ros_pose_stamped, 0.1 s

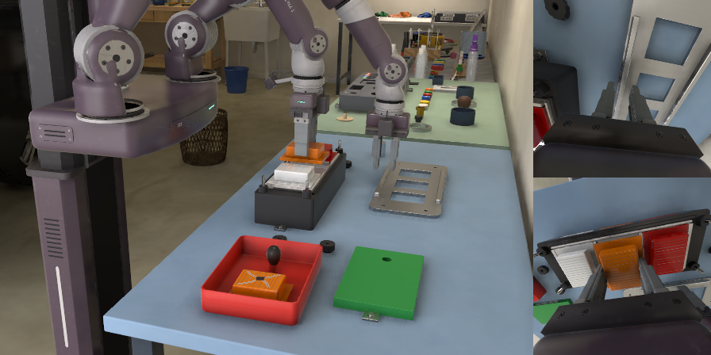R 361 93 123, -1 0 -100, 4 100 0, 55. L 522 238 52, -1 -1 -100, 100 -5 -1, 28. Base. Camera 621 -1135 491, -26 91 -33, 96 27 0
right_pose: {position: {x: 0.3606, y: 0.0934, z: 0.1227}, orientation: {x: -0.021, y: -1.000, z: 0.000, w: 0.004}}
right_gripper: {position: 0.0551}
left_pose: {position: {x: 0.5223, y: 0.2377, z: 0.0522}, orientation: {x: -0.723, y: -0.691, z: 0.005, w: 0.000}}
left_gripper: {position: 0.0276}
base: {forward: 0.0000, left: 0.0000, turn_left: 0.000}

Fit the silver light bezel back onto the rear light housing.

right_pose: {position: {x: 0.3603, y: 0.0940, z: 0.1176}, orientation: {x: -0.021, y: -1.000, z: -0.001, w: 0.005}}
right_gripper: {position: 0.0512}
left_pose: {position: {x: 0.5223, y: 0.2371, z: 0.0522}, orientation: {x: -0.723, y: -0.691, z: 0.004, w: 0.000}}
base: {forward: 0.0000, left: 0.0001, turn_left: 0.000}
